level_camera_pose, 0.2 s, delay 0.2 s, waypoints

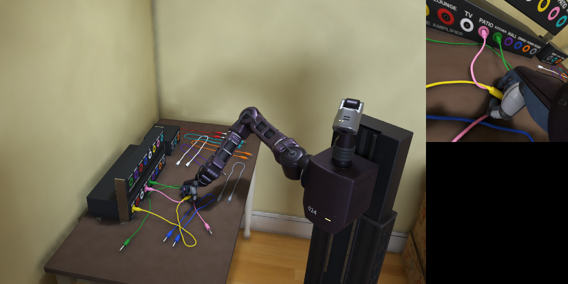R -96 1054 1405, -15 98 -15, -69 0 73, 14, tips 14 21 91, 14 58 91, 6 36 62, -8 34 55, -18 32 50. Base. Camera 1054, 1 48 88, 100 -1 0
R476764601485598485431500573014t500500500i500500500m500500500r500500500l500500500 B500500500

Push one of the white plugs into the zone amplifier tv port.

R476764601485598485431500573011t501504500i500496501m500500499
